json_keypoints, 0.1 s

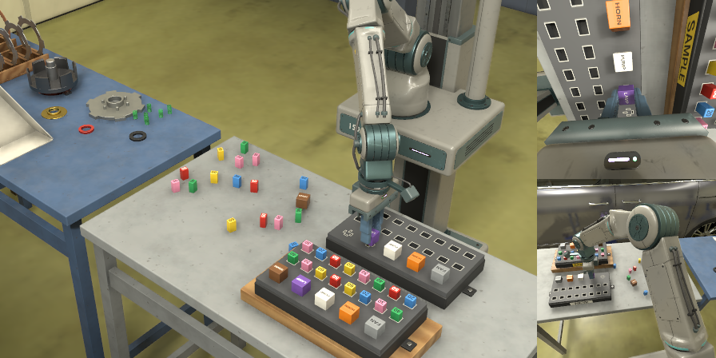R 577 240 70, 0 1 -100, 100 -4 0, 26. Camera 1736 888 1107, -64 -51 -57, -62 78 0
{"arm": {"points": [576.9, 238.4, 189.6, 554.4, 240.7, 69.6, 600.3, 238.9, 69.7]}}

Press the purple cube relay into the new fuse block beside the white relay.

{"arm": {"points": [577.3, 238.3, 184.2, 567.3, 240.1, 64.2, 587.3, 239.4, 64.2]}}
